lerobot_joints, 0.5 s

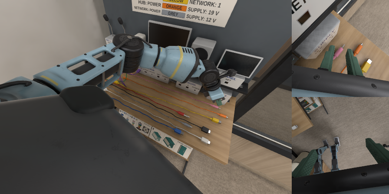R joints 153 56 -103 113 114 -98 56, 433 -277 306, 0 0 -100, 0 -100 0, 110. L joints 113 21 -103 70 91 -39 1, 680 50 55, 38 -44 -82, -75 -66 1, 27. Torso joints 392. Base. Head 44 50. Camera 175 53 510, 46 45 -77, 70 -71 0
{"right_j1.pos": 153.3, "right_j2.pos": 56.1, "right_j3.pos": -102.8, "right_j4.pos": 112.7, "right_j5.pos": 114.4, "right_j6.pos": -98.1, "right_j7.pos": 56.2, "right_grip.pos": 100, "left_j1.pos": 112.9, "left_j2.pos": 21.3, "left_j3.pos": -102.9, "left_j4.pos": 69.9, "left_j5.pos": 90.9, "left_j6.pos": -39.2, "left_j7.pos": 0.5, "left_grip.pos": 24, "t1.pos": 391.6, "forward.pos": 0.0, "left.pos": 0.0, "turn_left.pos": 0.0, "pan.pos": 44.4, "tilt.pos": 50.0}

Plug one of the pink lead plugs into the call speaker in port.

{"right_j1.pos": 153.4, "right_j2.pos": 56.1, "right_j3.pos": -102.7, "right_j4.pos": 112.6, "right_j5.pos": 114.5, "right_j6.pos": -98.2, "right_j7.pos": 56.2, "right_grip.pos": 100, "left_j1.pos": 112.4, "left_j2.pos": 20.7, "left_j3.pos": -102.9, "left_j4.pos": 68.6, "left_j5.pos": 91.6, "left_j6.pos": -38.9, "left_j7.pos": -0.9, "left_grip.pos": 24, "t1.pos": 391.2, "forward.pos": 0.1, "left.pos": 0.1, "turn_left.pos": 0.0, "pan.pos": 44.3, "tilt.pos": 50.0}
